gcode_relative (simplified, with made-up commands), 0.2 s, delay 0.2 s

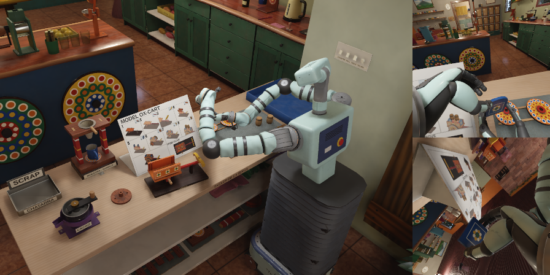R 594 226 976, 98 21 -2, -20 95 25, 57, tips 12 3 105, 18 72 105, 4 73 105. L 597 249 1041, 13 -58 -81, -97 -23 2, 21, tips 13 -22 104, 18 -56 105, 3 -56 105. Base. Camera -690 1351 2088, 60 -53 -60, -63 -77 4

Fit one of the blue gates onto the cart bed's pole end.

T1 G91 G1 X0.0 Y0.3 Z-0.2 A-0.1 B0.1 C-0.2 S41.6
T2 G91 G1 X0.0 Y0.0 Z0.0 A0.0 B0.0 C0.0 S21.1
